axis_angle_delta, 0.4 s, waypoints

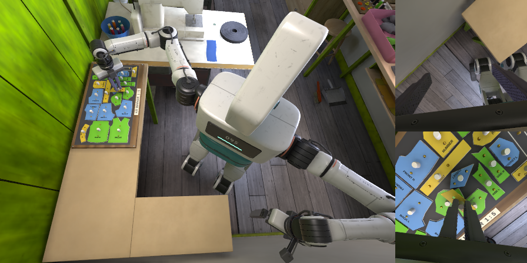R 78 -661 81, 1 1 -100, -93 37 0, 12. L 301 279 200, 0 0 -100, 0 -100 0, 128. Base. Camera 440 -27 958, -39 -14 -91, -51 86 9

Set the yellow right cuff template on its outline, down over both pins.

right position: -13.2 -8.1 -0.5; rotation: -0.17 0.08 -0.98 2.4; gripper: 0.9
left position: 0.0 0.0 0.0
base: 0.0 0.0 0.0
